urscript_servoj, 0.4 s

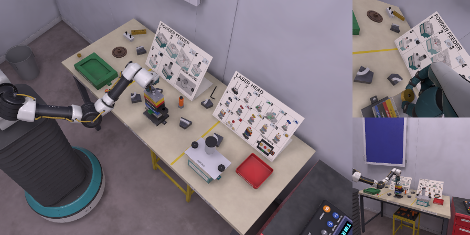R joints 53 29 75 48 -99 -35, 597 -379 223, 0 0 -100, 80 60 0, 9, tips 15 30 124, 20 64 126, 6 44 69, -10 40 61, -21 39 56. Torso joints 390. Base. Camera -19 -1217 1503, 38 39 -84, 72 -70 0
servoj([0.9223, 0.4998, 1.3066, 0.8374, -1.7342, -0.6119])
rq_move(232)
set_thumb([0.015, 0.030, 0.124])
set_index([0.020, 0.064, 0.126])
set_middle([0.006, 0.044, 0.069])
set_ring([-0.010, 0.040, 0.061])
set_little([-0.021, 0.039, 0.056])
set_torso([0.390])
set_base([0.000, 0.000, 0.0000])

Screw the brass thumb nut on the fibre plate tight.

servoj([0.8666, 0.4928, 1.4013, 0.7569, -1.6943, -0.4484])
rq_move(255)
set_thumb([0.018, 0.053, 0.116])
set_index([0.019, 0.039, 0.116])
set_middle([0.006, 0.044, 0.064])
set_ring([-0.010, 0.041, 0.057])
set_little([-0.021, 0.040, 0.052])
